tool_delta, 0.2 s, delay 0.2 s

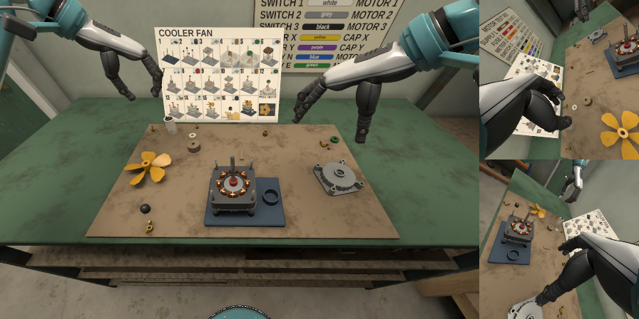R 164 199 264, 0 100 0, -82 0 57, 96, tips 15 -10 124, 24 104 125, 7 104 125. L -225 197 386, 0 100 0, -87 0 -50, 35, tips 15 -22 124, 24 -72 125, 6 -72 125. Base. Head 0 48. Camera 399, 0 74 67, 100 0 0

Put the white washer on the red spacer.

R423438499500500516500t500500501i500500500m500500500 L500500500500500500501t500500500i500500500m500500500 B500500500
